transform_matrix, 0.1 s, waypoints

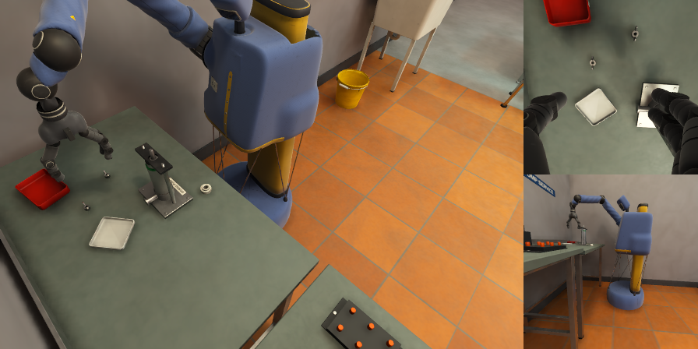R 726 146 1020, 0 0 -100, -99 -14 0, 117, tips 0 -73 177, 15 66 178, -15 66 178. Base. Camera 705 942 1697, -42 -50 -76, -79 61 4
matrix: 0.140 -0.990 0.003 0.726 -0.990 -0.140 -0.002 0.146 0.002 -0.003 -1.000 1.020; gripper: 0.117; thumb: 0.000 -0.073 0.177; index: 0.015 0.066 0.178; middle: -0.015 0.066 0.178
base: 0.000 0.000 0.000

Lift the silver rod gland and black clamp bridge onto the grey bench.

matrix: 0.141 -0.990 -0.003 0.662 -0.990 -0.141 -0.002 0.175 0.001 0.003 -1.000 1.052; gripper: 0.093; thumb: 0.000 -0.063 0.177; index: 0.015 0.051 0.178; middle: -0.015 0.051 0.178
